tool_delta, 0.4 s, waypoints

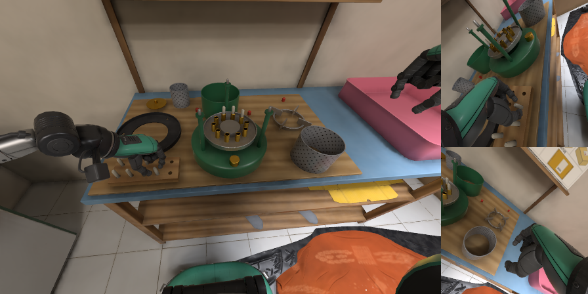R 398 174 292, 0 100 -1, -9 1 100, 24, tips 15 20 125, 15 73 126, 7 43 74, -10 40 66, -21 39 59. L -184 382 250, 0 100 -1, -73 0 -69, 9, tips 15 -30 125, 15 -64 126, 6 -43 74, -10 -40 66, -21 -39 59. Base. Head -6 40. Camera 446, 1 75 66, 100 -2 0

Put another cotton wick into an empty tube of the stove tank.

R500500500500500500499t500500500i500500500m500500500r500500500l500500500 L500500501500500500492t500494500i500506500m500500500r500500500l500500500 B500500500 E500500
